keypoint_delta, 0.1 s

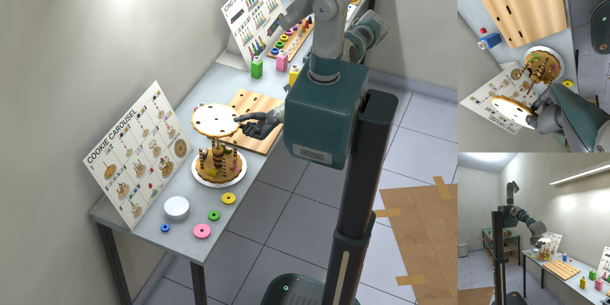R -2 1302 1401, -98 -17 -10, -17 99 -1, 0, tips 16 36 124, 17 53 125, 7 45 63, -10 43 56, -22 42 51. Base. Camera 1530, -2 72 70, 100 2 0

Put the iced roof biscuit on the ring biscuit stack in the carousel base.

R500506499500494501499503501t501516494i501489496m500500500r500499500l500500501
